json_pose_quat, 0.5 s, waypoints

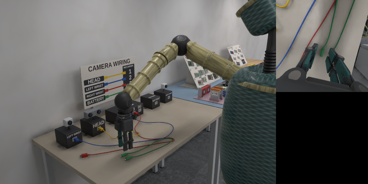R 610 203 880, -1 1 -100, -95 31 1, 36. Base. Camera -122 969 1485, 61 -73 -30, -77 -63 -3
{"arm": {"position": [0.610, 0.203, 0.880], "rotation": [0.000, 0.588, -0.809, -0.005], "gripper": 0.036}, "base": [0.000, 0.000, 0.000]}

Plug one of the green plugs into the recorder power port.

{"arm": {"position": [0.609, 0.203, 0.854], "rotation": [0.001, 0.608, -0.794, -0.005], "gripper": 0.025}, "base": [0.000, 0.000, -0.001]}
